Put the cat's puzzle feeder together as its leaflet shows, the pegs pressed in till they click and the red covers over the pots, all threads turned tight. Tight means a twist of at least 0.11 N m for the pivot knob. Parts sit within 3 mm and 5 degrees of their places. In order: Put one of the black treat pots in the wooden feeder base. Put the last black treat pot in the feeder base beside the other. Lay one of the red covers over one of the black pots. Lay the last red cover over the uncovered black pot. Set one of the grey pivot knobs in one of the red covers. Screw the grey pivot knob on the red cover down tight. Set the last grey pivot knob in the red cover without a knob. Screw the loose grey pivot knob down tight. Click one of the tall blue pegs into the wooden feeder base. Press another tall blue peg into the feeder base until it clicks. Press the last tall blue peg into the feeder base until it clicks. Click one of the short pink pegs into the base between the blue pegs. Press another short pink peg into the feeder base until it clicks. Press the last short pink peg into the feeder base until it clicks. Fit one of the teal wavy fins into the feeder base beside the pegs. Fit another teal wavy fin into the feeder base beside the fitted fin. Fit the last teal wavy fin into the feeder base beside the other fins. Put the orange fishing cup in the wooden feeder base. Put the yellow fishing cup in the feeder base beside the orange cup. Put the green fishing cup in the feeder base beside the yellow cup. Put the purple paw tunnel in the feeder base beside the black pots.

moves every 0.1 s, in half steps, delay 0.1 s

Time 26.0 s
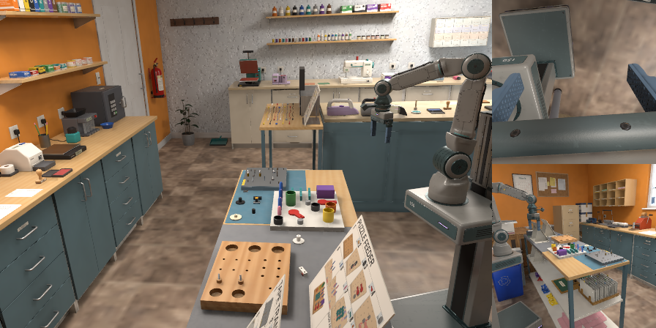C520 R649632680499600500478500598110e721549634

hold
R490500487
R474500467
R458500447
R450500430
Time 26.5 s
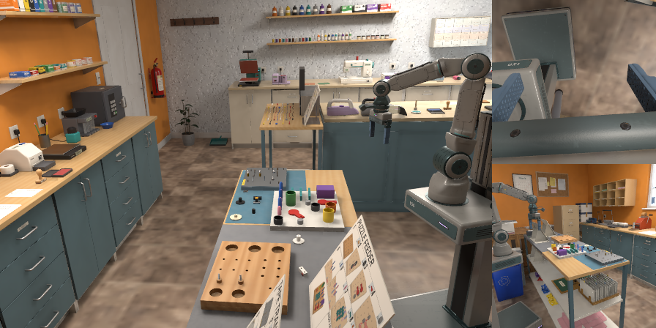C520 R645632675499600500478500598110e720549634

R447500420
R447500414500500500500
R451500412
R455500408
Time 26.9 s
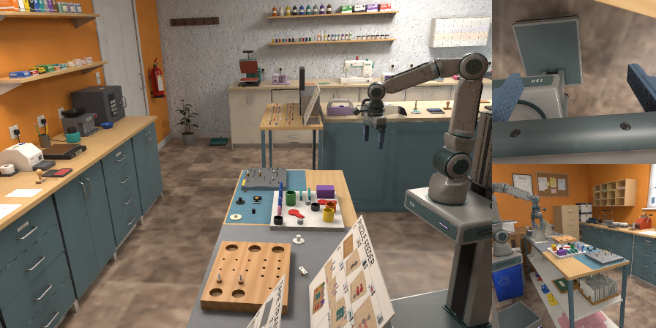C520 R633632658500600500478500598110e715549633

R461500409
R464500406
R470500404500500500500
R474500403
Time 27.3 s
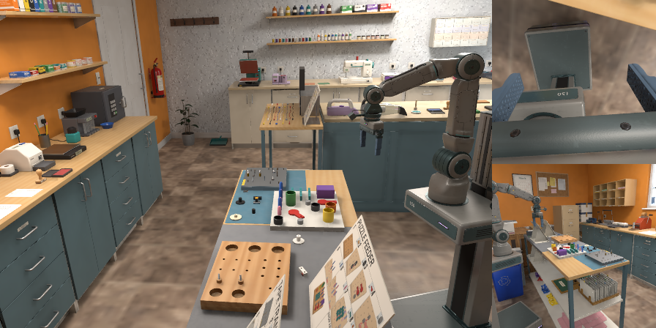C520 R624632637500600500478500598110e710548632

R479500402
R483500404
R487500416
R492500435
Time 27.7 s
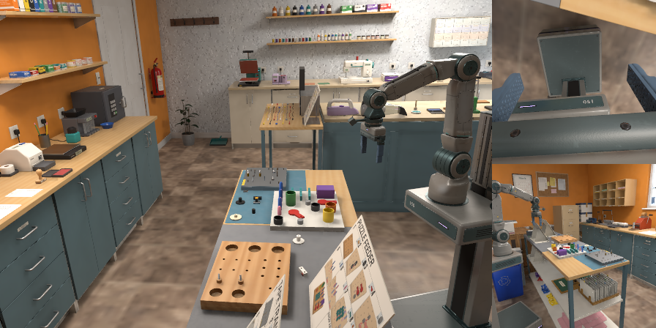C520 R620632614501600500478500598110e703548628

R496498460
R499500483
hold
hold
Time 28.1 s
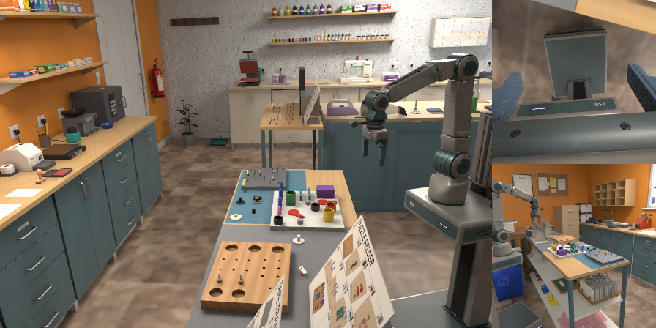C520 R619632608500600500478500598110e702548627

hold
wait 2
B500500497
B500500491
B501500484
